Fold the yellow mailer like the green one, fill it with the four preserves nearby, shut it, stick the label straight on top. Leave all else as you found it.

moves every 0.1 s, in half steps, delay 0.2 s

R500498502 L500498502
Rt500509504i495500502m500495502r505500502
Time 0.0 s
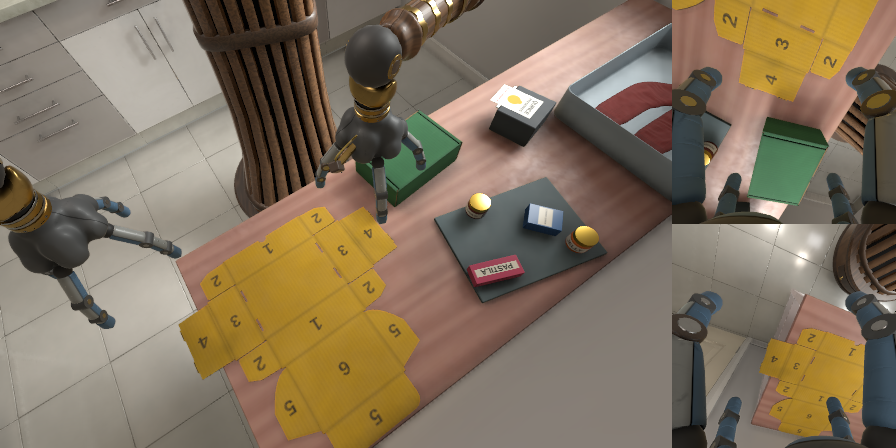C562 R385644310500600500599500516195t500390679i609500679m500609679r391500679e320581391 L505656363500600500401500484195t500610679i610500679m500390679r390500679e563590450

Rt500544512i477502509m500477509r523501509
Rt500583508i450504512m499450512r550502512
Rt500609487i439505510m499439510r561503510
Rt500593472i444503503m499443503r557503503
Rt500554474i466502499m500466499r534502499
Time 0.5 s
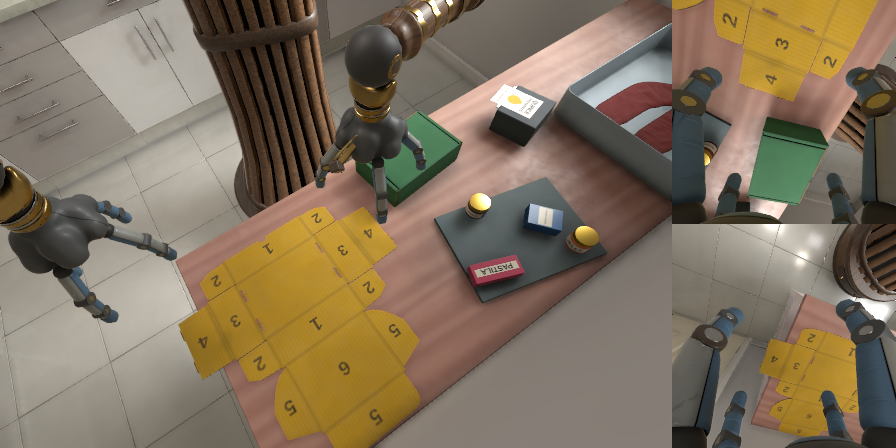C562 R386644310500600500599500516108t500451691i579503689m500579689r421501689e320581391 L505656363500600500401500484195t500610679i610500679m500390679r390500679e563590450

Rt500520487i488501499m500489499r511501499
Rt500506495i497500499m500498499r502500499
Rt500495504i494498490m500492490r511499489
Rt500491507i490496469m501491468r509497468
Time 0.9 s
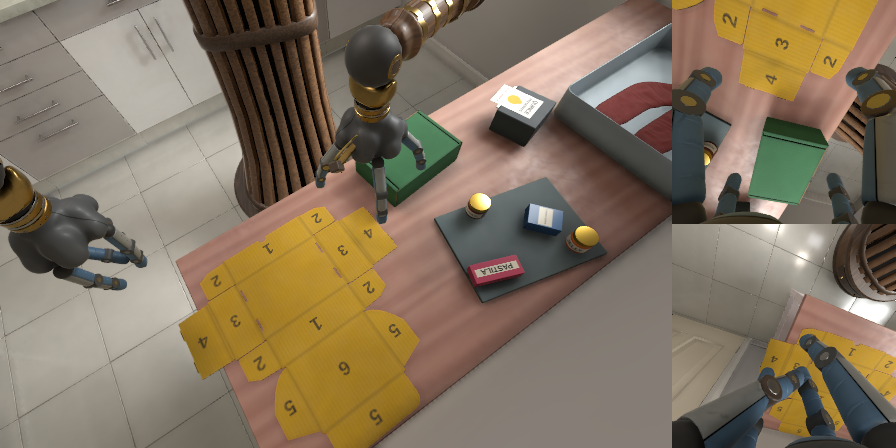C562 R386644310500600500599500516000t500524664i538505691m499538691r462504691e320581391 L505656363500600500401500484195t500610679i610500679m500390679r390500679e563590450

Rt500484510i497495449m501494449r505497449
Rt500480512i505497456m501505453r491497454
Rt500475516i510498472m501498467r489499473
Rt500486508i507500493m500503487
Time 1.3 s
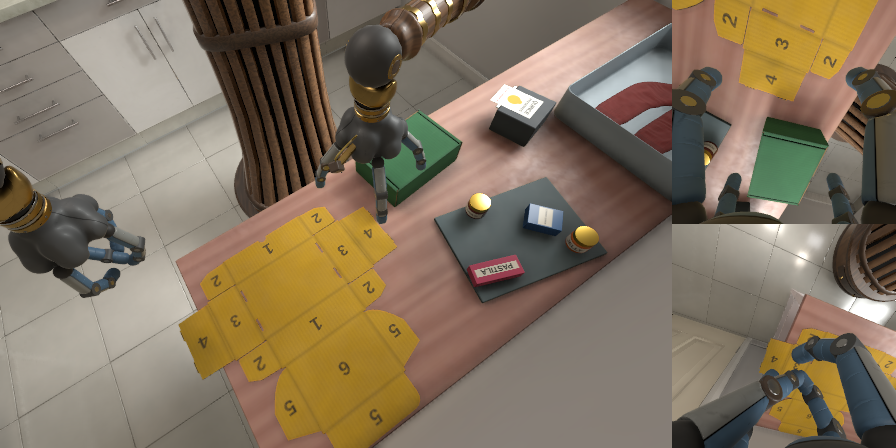C562 R386644310500600500599500516000t500524663i525501651m499538663r476501650e320581391 L505656363500600500401500484195t500610679i610500679m500390679r390500679e563590450

Rt500495502i504500496m500503496r496500497
Rt500498501m500501495
Ri501500497 Lt500491504i495500502m500505502r505500502
Lt500455512i483498507m500517507r517499507
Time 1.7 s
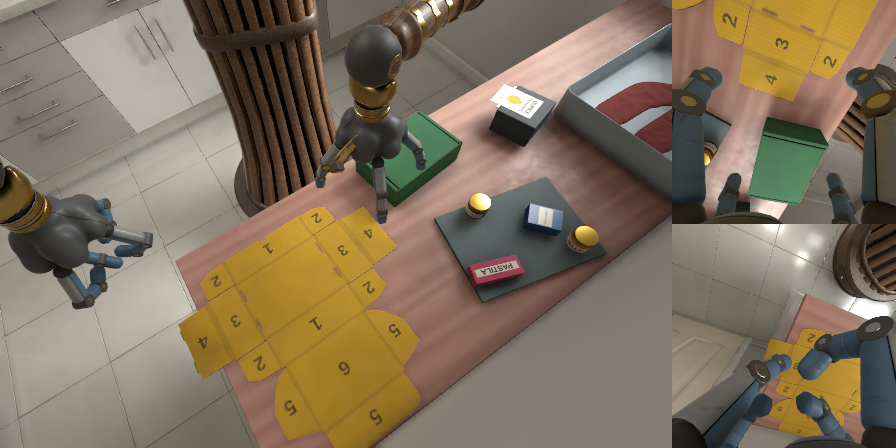C562 R386644310500600500599500516015t500500678i534500634m500534635r466500632e320581391 L505656363500600500401500484195t500610679i610500679m500390679r390500679e563590450

Lt500417508i445496512m499555512r555498512
Lt500391487i433495509m499567509r567497509
Lt500408472i436497502m499564502r564497502
Li464498498m500536498r537498498
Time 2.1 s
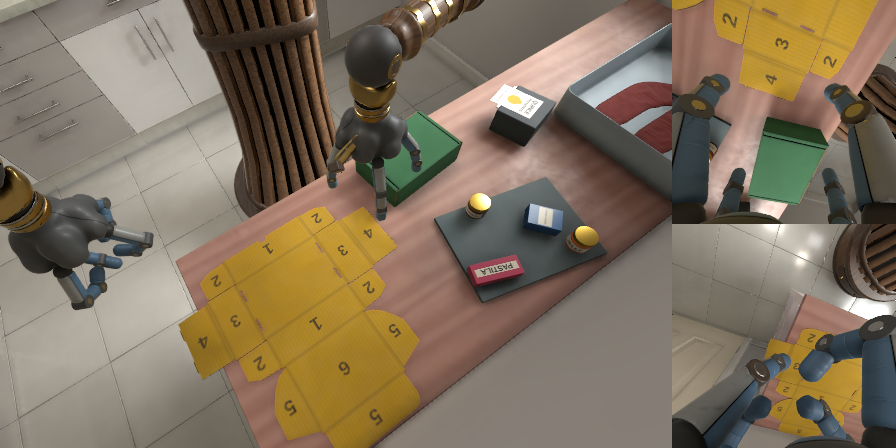C562 R386644310500600500599500516015t500499679i534500632m500534632r465500632e320581391 L505656363500600500401500484109t500549691i580497689m500421689r420499689e563590450

Lt500480487i485499499m500515499r515499499
Lt500493495r503500500
Lt500496497i499500500m500502500
Lm500502500 B499498502
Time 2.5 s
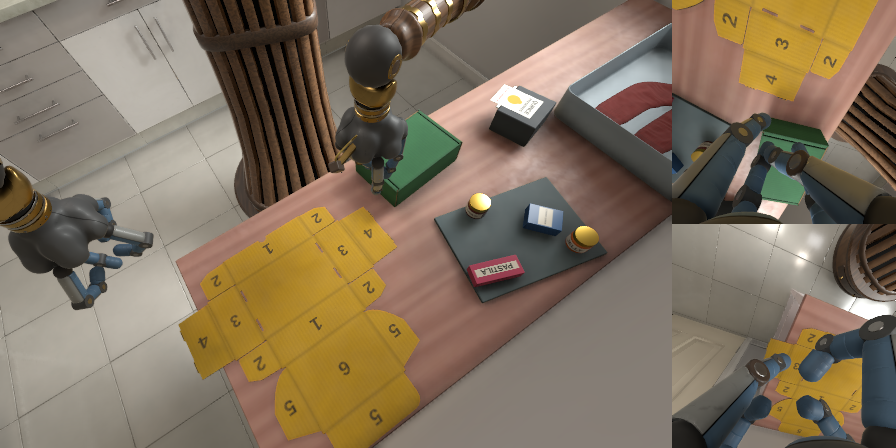C562 R386644310500600500599500516015t500499679i534500632m500534632r465500632e320581391 L505656363500600500401500484000t500477664i533495690m499467690r468496690e563590450

Lt500495495 B495492506
Lt500495495 B490483512
Lt500495496m500503499 B485474517
Lt500495495 B480466523
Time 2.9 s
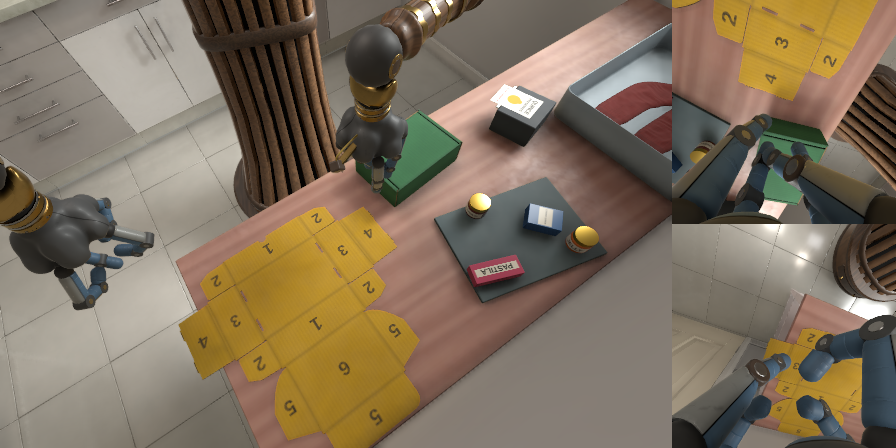C562 R386644310500600500599500517015t500499679i534500632m500534632r465500632e318581391 L505656365499600500402499483000t500475663i532495689m499464691r468496689e560590454

B476460527
B473454531
B471450535
L500500500t500495496 B470446538
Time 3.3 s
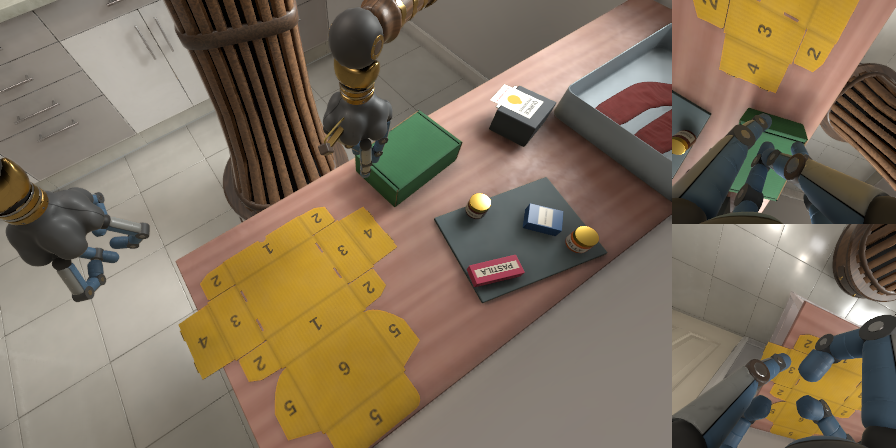C562 R382643314500600500597500523015t500499679i534500632m500534632r465500632e310581390 L498656376499600500403499477000t500474662i532495689m499465690r468496689e549590467

Lt500495495 B469443539
Lt500496496 B468442540
Lt500499498m500503499 B468442540
Lt500500499 B468444539
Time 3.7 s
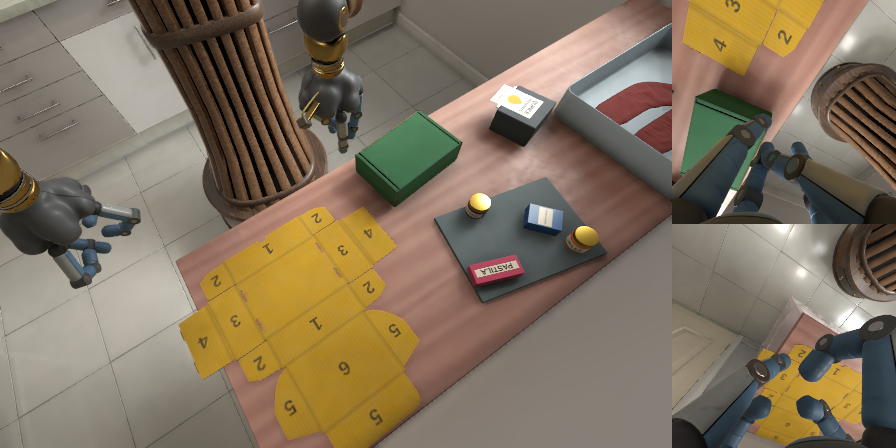C562 R377643319500600500594500534015t500499679i534500632m500534632r465500632e297581386 L484656393499600500406499466000t500473661i532495689m499464690r468496689e525590489

Lt500501500 B469447537
Lt500498498 B472451534
B475455531
Lt500497498 B478461527
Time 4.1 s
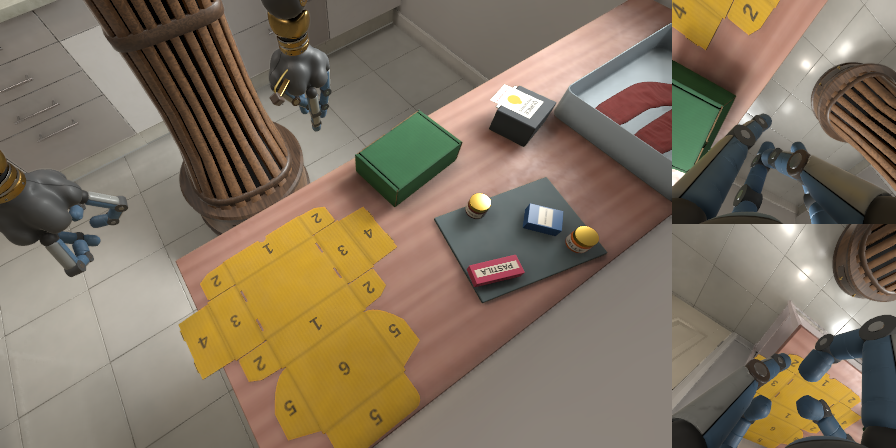C562 R369643323500600500588500547015t500499679i534500632m500534632r465500632e280581378 L465656412500600500412500453000t500475662i532495689m499466690r468496689e490590514

B482469522
Lt500497498m500502500 B486477517
B490484511
Lt500499500 B495492505
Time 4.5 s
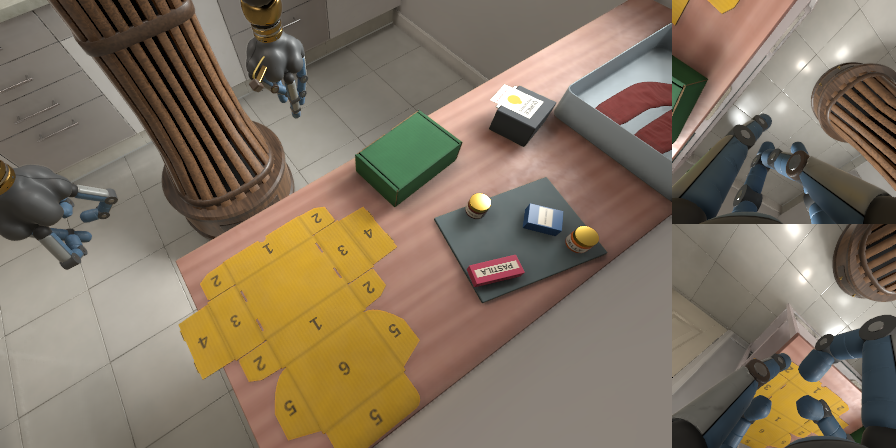C562 R364644325500600500584500554015t500499679i534500632m500534632r465500632e272581373 L454656421500600500416500446000t500474661i532495689m499466690r468496689e472590524

Lt500499499
Lt500498498
Lt500497497m500503499
Lt500499499
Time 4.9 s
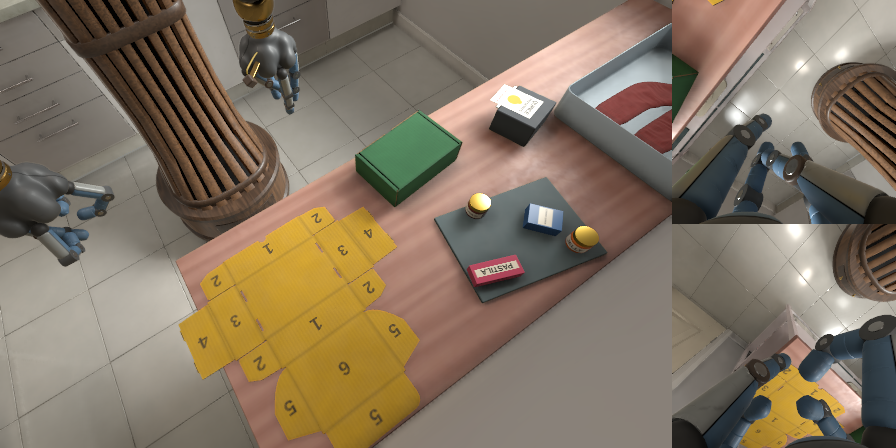C562 R364644326500600500584500555015t500499679i534500632m500534632r465500632e271581373 L452656423500600500416500445000t500474662i532495689m499465690r468496689e470590526

hold
hold
Lm500502500
hold
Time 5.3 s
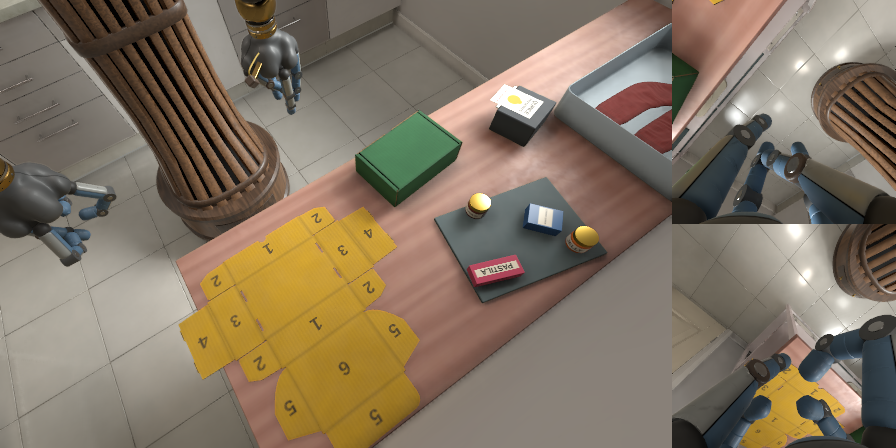C562 R364643326500600500584500555015t500499679i534500632m500534632r465500632e271581373 L452656423499600500416500445000t500474662i532495689m499465690r468496689e470590526

hold
Lm500503499
L500498502t500496496m500504499
L504496496498502498500t500496497m500503499
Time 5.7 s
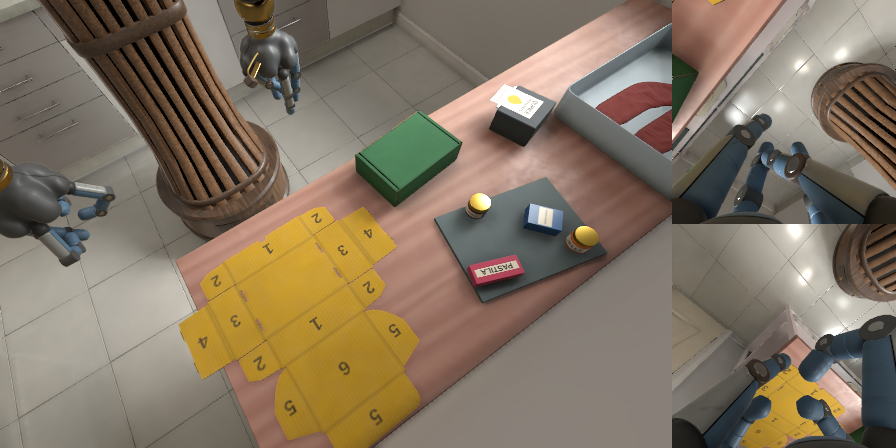C562 R364644326500600500584500555015t500499679i534500632m500534632r465500632e271581373 L452656423499600500416500445000t500474662i532495689m499464690r468496689e470590526

L512494488498506498500t500496497
L520494482496508496500t500499499e504498482
L529490473496510494500m500502500e502500480
L537486463494514494500t500498498m500501500e503496474
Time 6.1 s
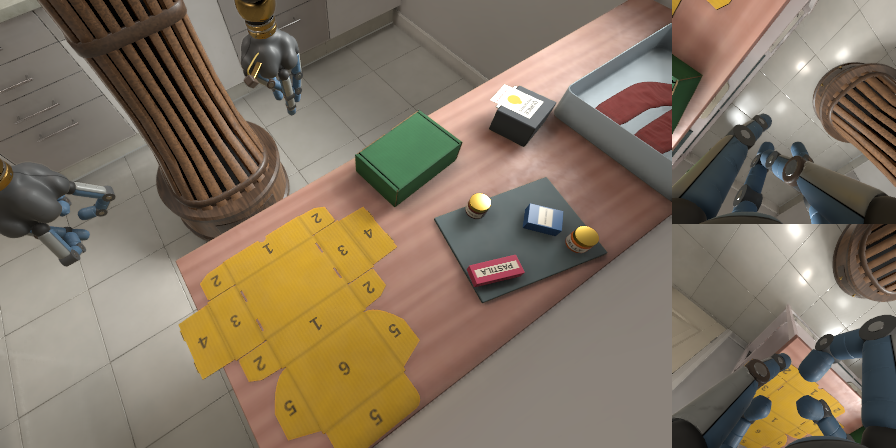C562 R364643326500600500584500555015t500499679i534500632m500534632r465500632e271581373 L454655421501600499415500448000t500472661i532495689m499465690r468496689e470589524

L543484455492516492500t500498498m500502499e505492472
L549480451492518490500t500499499m500504499e507492468
L553474445490522488500t500498498m500503499e507490464
L558470437490524488500t500499499m500502500e507490460
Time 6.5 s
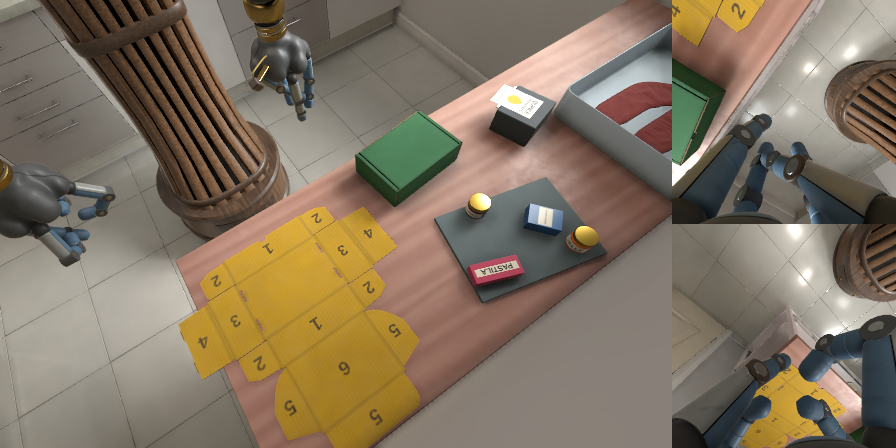C562 R364644326500600500584500555015t500499679i534500632m500534632r465500632e271581373 L463652411505600494410502458000t500473661i532495689m499464690r468496689e472588518

L562466432490526486500t500499499e505490456
L564462428490528484500e503488454
L566456426490530482500e503486450
L566452424490532482500m500504499e503486448
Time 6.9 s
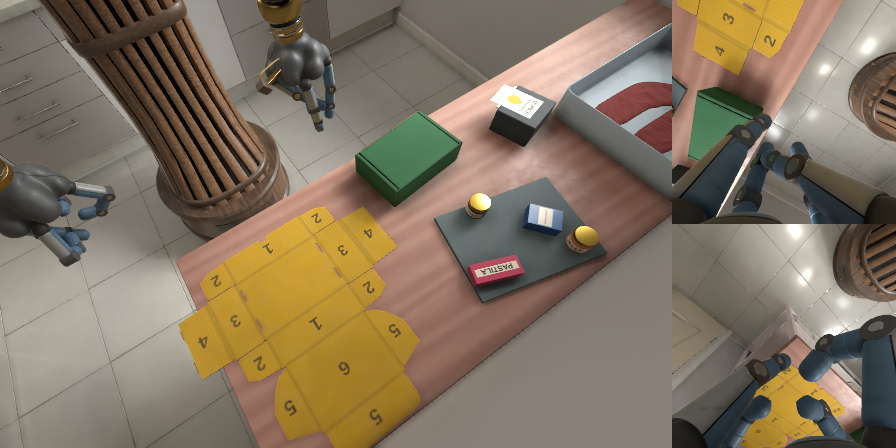C562 R364644326500600500584500555015t500499679i534500632m500534632r465500632e271581373 L477646396512598486403509475000t500473661i532495689m499464690r468496689e473585509

L566450424492532480500e499488446
L564448424492532480500e497488444
L560446425492532480500e495486444
L556444427493532478500e493486444
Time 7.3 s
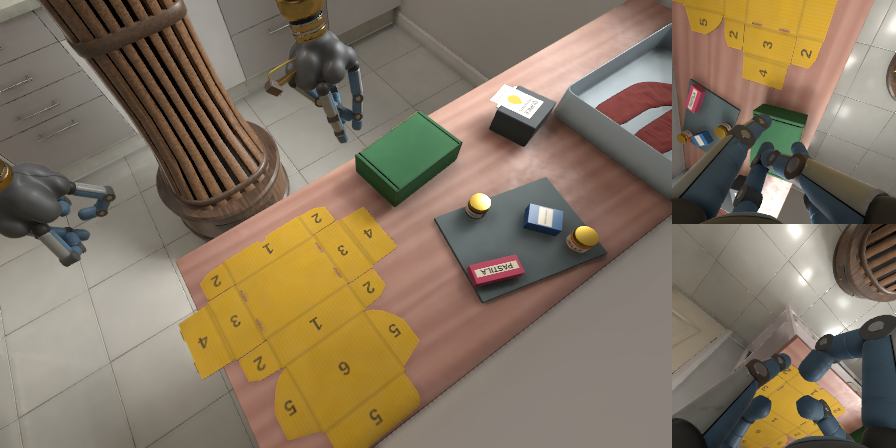C562 R364644326500600500584500555015t500499679i534500632m500534632r465500632e271581373 L493635379520595477402521499000t500473661i532495689m499465690r468496689e473582498

L552444431493532478500t500499499m500502500e491486444
L548448433495532478500e487486444
L544450437497532478500e485486444
L539454439498532480500t500499499e485486446
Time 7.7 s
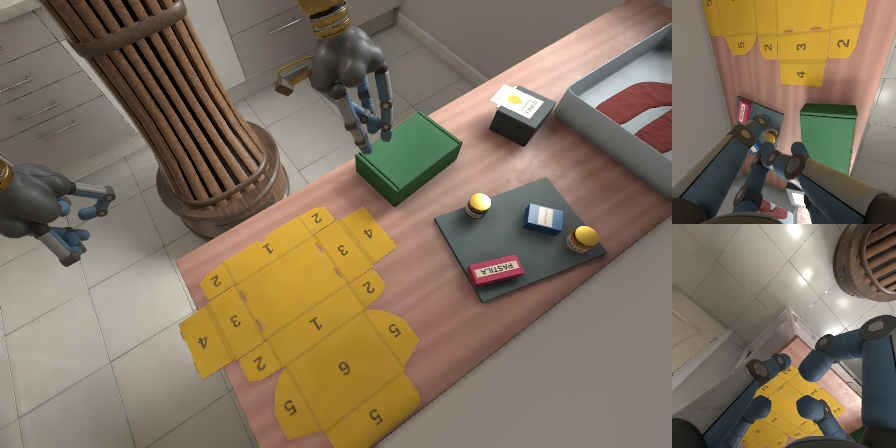C562 R364644326500600500584500555015t500499679i534500632m500534632r465500632e271581373 L504625364526591468407533519000t500473661i532495689m499465690r468496689e473579489

L533460445498530480500e485486448
L529464449500528480500t500499499e481486450
L523466453500526482500e479488450
L517472458502526484500m500503499e479488454
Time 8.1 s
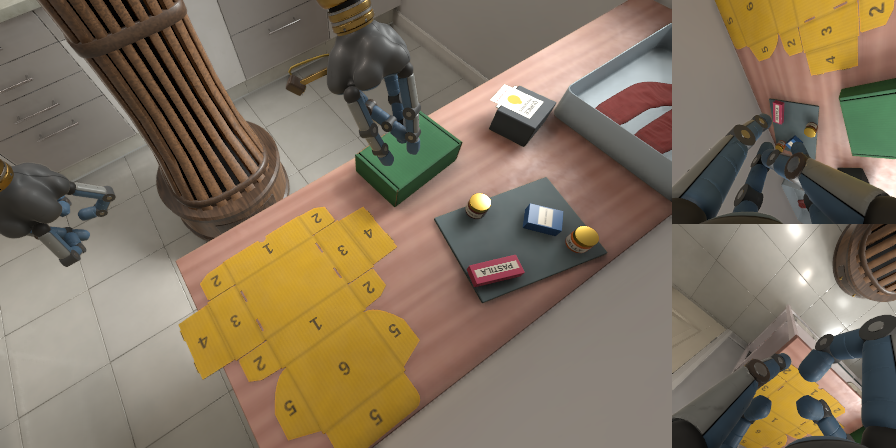C562 R364644326500600500584500555015t500499679i534500632m500534632r465500632e271581373 L514615348530587460422547542000t500474662i532495689m499464691r468496689e469575475

L513478464502524484500t500499499e481488458
L509482468502520486500e481488462
L507486472502518488500e481488464
L503488474502518490500e483488468
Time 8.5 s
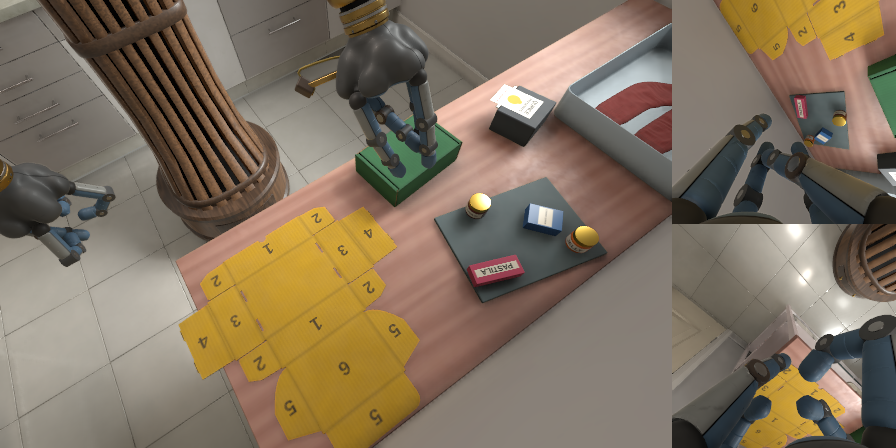C562 R364644326500600500584500555015t500499679i534500632m500534632r465500632e271581373 L518609338532584456438554557000t500474662i532495689m499465690r468496689e465573466

L502492480502514490500e485490472
L502494486502512492500t500498499m500503500e487492476
L500494490500510494500e490492480
L500496494500506496500e492492484
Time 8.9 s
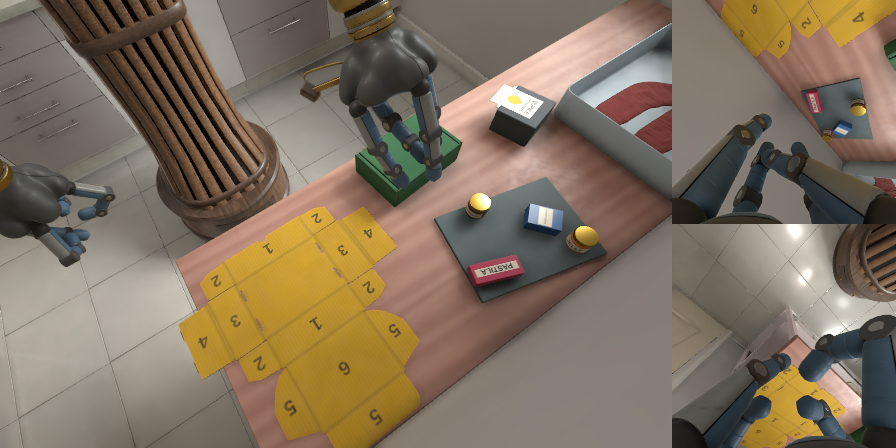C562 R364644326500600500584500555015t500499679i534500632m500534632r465500632e271581373 L519607332532583454449556565000t500474662i532495689m499465690r468496689e462572461

L500498498t500497498m500503499
L498498500500502498500t500499498m500504499
hold
Lt500498497
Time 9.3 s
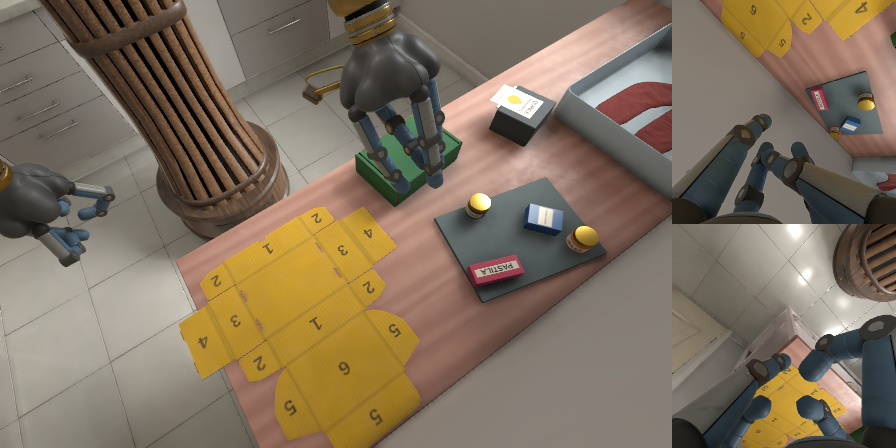C562 R364644326500600500584500555015t500499679i534500632m500534632r465500632e271581373 L520607331532582453453557568000t500473661i532495689m499464691r468496689e461572460

Lt500495496m500503499
Lt500494494
Lt500495495
Lt500500499m500502499
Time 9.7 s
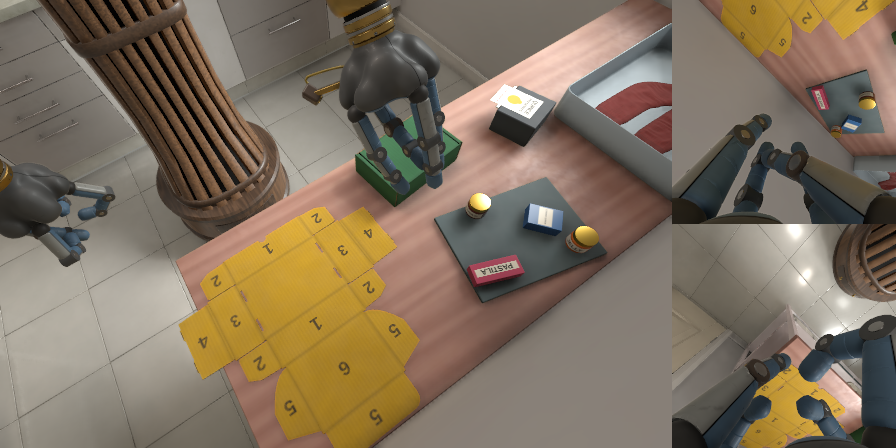C562 R364644326500600500584500555015t500499679i534500632m500534632r465500632e271581373 L520607330532582453454557568000t500473661i532495689m499464690r468496689e461572460

L498496506m500501500
Lt500498498m500501500
Lm500501500
hold
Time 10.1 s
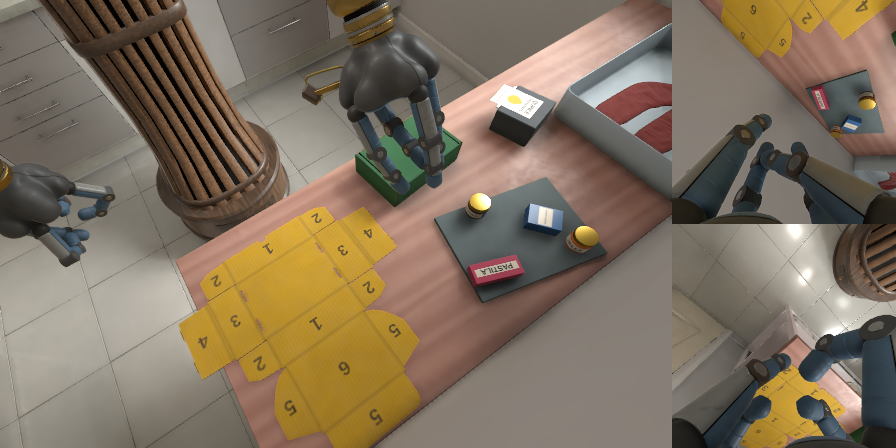C562 R364644326500600500584500555015t500499679i534500632m500534632r465500632e271581373 L519607331532582453454557568000t500473660i532495689m499464690r468496689e461572460

Lt500497497
R512492492498504496500 Lt500496497
R539476467494514490500
R563464446492522484500 Lt500496496
R573460438490526480500 Lt500499499
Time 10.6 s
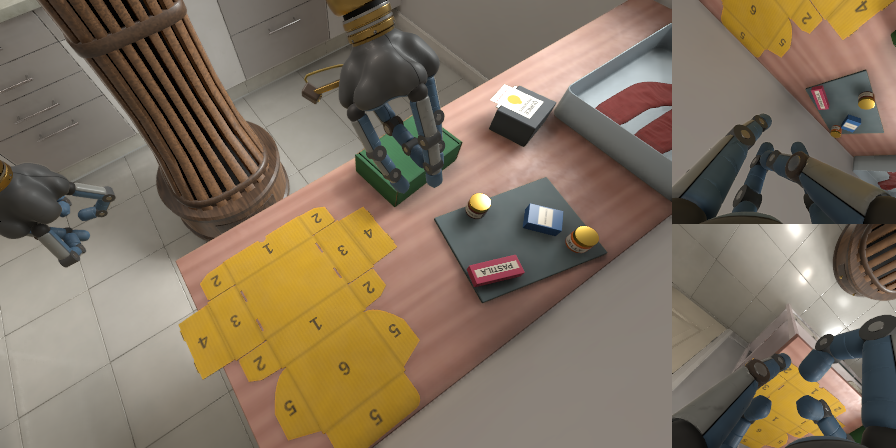C562 R366642324502600499585499552015t500499679i534500632m500534632r465500632e273580372 L519607331532582453454557568000t500471659i532495689m499463690r468496689e461572460

R572458436488526480500 Lm500502500
R571456438488526480500e547478477
R571456438488526480500e547476477 Lt500499499
R571458438486524480500e550480481 Lt500499499m500505499
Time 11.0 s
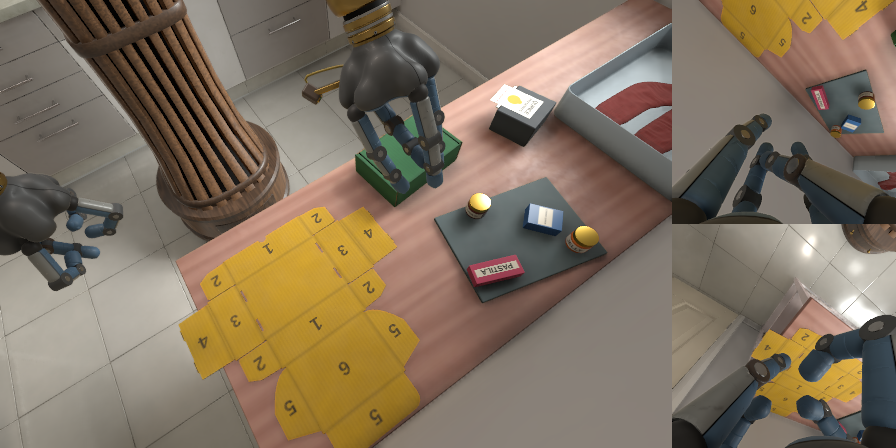C562 R383634309515599491593490535015t500499679i534500632m500534632r465500632e283576368 L520607331532582453454557568000t500472660i532495689m499462691r468496689e461572460

R573458438486526480500e552480483
R573458438487526478500 Lt500499499
R573458438487526478500
R573458438486526480500 Lt500499499
